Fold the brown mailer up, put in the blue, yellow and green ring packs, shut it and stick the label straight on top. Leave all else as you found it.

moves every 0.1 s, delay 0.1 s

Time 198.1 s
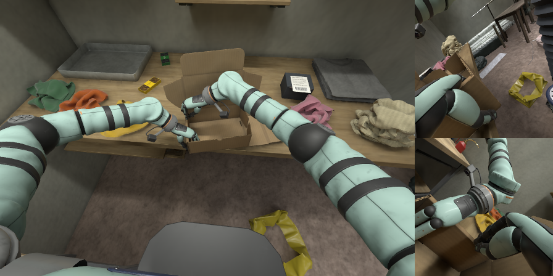C555 R477620359471595509404472498000t512538603i519544606m503541605e553577300 L479639336510598482401510499009t514473604i517451605m504452604e401572303 E506549

R500505500 L498505498m500504501
R500504499501501499500 L497505497t499501500
R502504498501503499500 L497505495499501500500m500505500
R503504497500505499500 L496505494499502500500t500492498i500505498m500502498
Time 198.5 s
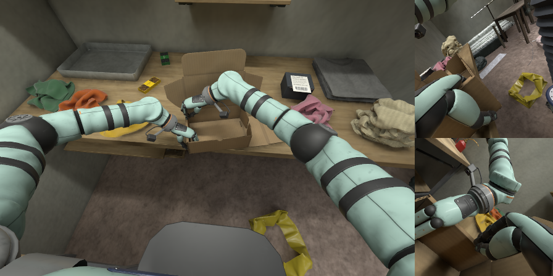C555 R477620358472596510404472499000t512537603i519543606m503541605e554577299 L479639335511598481401511500010t513474604i517448605m504454605e400572302 E506549

R504504495500506499500 L496505493499502500500t502481494i500512496m500505497
R505504494501507499500 L497505492499503500500t503472488i499517493m500507495
R507504493501507499500e518501498 L499505491499504500500t503475489
R508504493500507499500i499494498 L500505492499503499500t503475489m501510495
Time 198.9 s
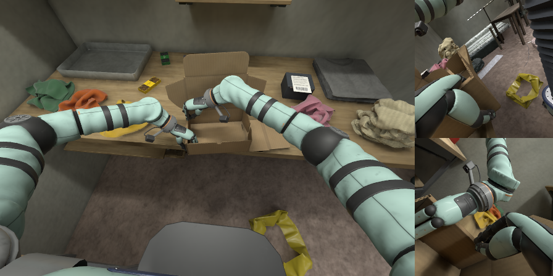C555 R479620357473596513404472508000t512538603i519546607m503541605e561579298 L478639333509598481401510504004t513471604i516454603m503455604e400572301 E506549

R507504493500507499500 L500505492499503499500
R506504493500506499500 L499505492500503499500
R506504494499505499500 L500505493500503499500
R505503496499504499500 L500505494
